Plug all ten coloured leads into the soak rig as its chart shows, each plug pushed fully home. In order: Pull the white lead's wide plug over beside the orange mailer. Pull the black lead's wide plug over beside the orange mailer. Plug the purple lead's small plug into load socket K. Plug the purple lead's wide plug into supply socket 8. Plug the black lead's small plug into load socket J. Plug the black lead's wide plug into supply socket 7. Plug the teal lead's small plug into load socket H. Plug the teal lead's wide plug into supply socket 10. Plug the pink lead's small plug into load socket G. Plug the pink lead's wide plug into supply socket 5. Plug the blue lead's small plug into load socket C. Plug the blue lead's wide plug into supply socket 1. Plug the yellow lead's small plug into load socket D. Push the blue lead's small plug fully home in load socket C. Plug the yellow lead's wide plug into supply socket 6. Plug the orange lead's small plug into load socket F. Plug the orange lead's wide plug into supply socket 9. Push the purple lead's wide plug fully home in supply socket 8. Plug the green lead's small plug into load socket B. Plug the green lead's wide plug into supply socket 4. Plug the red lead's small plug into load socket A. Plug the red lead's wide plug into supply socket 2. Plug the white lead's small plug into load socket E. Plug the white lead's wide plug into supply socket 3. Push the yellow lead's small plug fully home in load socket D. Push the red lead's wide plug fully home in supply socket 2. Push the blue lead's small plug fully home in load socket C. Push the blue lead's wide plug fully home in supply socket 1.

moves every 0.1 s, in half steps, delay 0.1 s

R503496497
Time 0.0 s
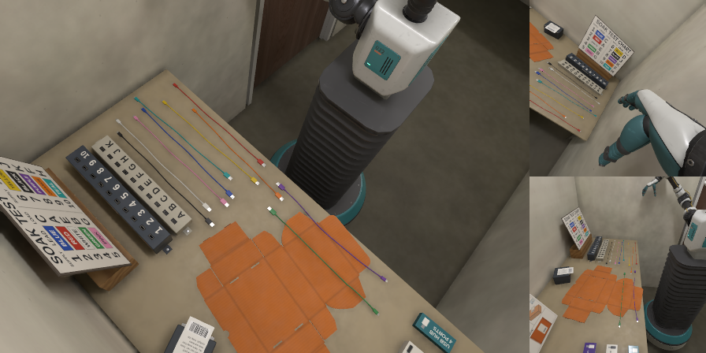C566 R462672489500600500435500424096t515488623i521606624m504606625r487607622l472604602e529676536

R503492497e498498499
R503478497e500484500
R501460498e502464501
R501442498e507436504
R501434498e515416505
R501434496e516416503
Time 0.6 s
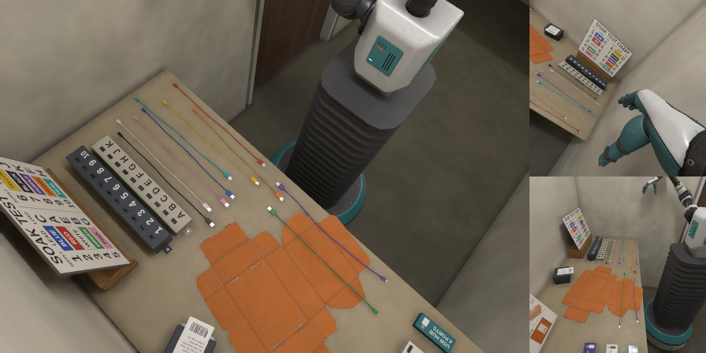C566 R462667489500600500435500424096t515488623i521606624m504606625r487607622l472604602e530669537

R500440494e510430501
R498448496e497452500
R498454496e493460499
R498460496e486476498
R500472494e481494497
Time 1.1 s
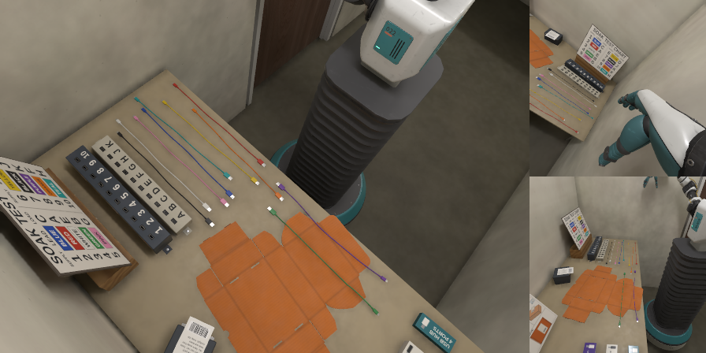C566 R462653489500600500435500424096t515488623i521606624m504606625r487607622l472604602e533652538

R501486496
hold
hold
hold
hold
